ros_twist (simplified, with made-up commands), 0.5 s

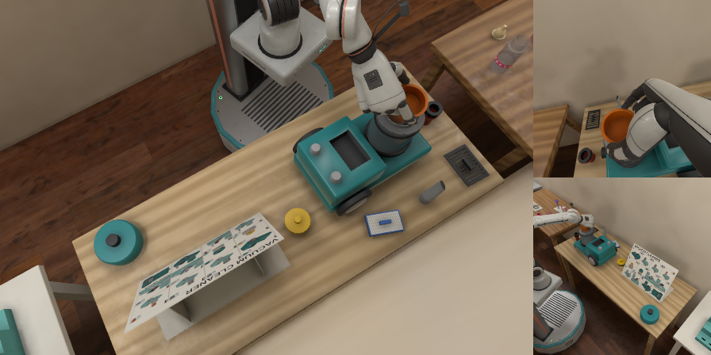R 611 -101 302, 34 56 -75, 75 -64 -14, 61, tips 20 10 176, 22 121 178, 9 64 89, -15 61 79, -31 60 72. Base. Camera 715 -697 1133, -26 22 -94, 73 69 -4

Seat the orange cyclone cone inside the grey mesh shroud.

twist: {linear: {x: 0.001, y: -0.001, z: -0.040}, angular: {x: 0.00, y: 0.00, z: 0.00}}
gripper: {position: 0.046}
thumb: {thumb_x: 0.000, thumb_y: 0.000, thumb_z: 0.000}
index: {index_x: 0.000, index_y: 0.000, index_z: 0.000}
middle: {middle_x: 0.000, middle_y: 0.000, middle_z: 0.000}
ring: {ring_x: 0.000, ring_y: 0.000, ring_z: 0.000}
little: {little_x: 0.000, little_y: 0.000, little_z: 0.000}
cmd_vel: {linear: {x: 0.000, y: 0.000}, angular: {z: 0.000}}
